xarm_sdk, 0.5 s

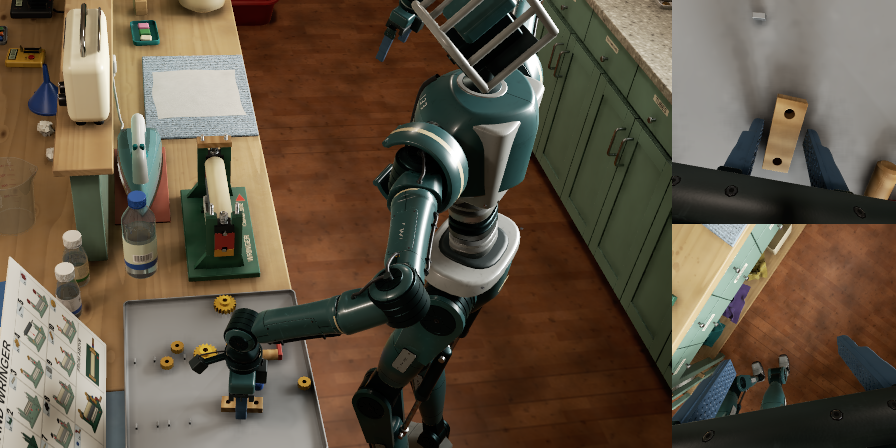R 356 -288 1193, 26 1 -96, 0 -100 -1, 110. L 179 606 878, 0 0 -100, 53 -85 1, 44. Base. Camera -415 1521 2286, 33 -68 -65, -86 -50 9
right.set_servo_cartesian([356.5, -288.5, 1193.0, -179.4, -15.2, -0.1])
right.set_gripper_position(850)
left.set_servo_cartesian([178.8, 605.8, 877.8, 179.7, -0.1, 31.8])
left.set_gripper_position(338)
base.move(0.0, 0.0, 0.0)

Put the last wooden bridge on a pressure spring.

right.set_servo_cartesian([356.7, -288.4, 1192.8, -179.4, -15.2, -0.1])
left.set_servo_cartesian([178.5, 605.8, 877.9, 179.7, -0.1, 31.8])
left.set_gripper_position(145)
base.move(-0.2, -0.1, 0.0)
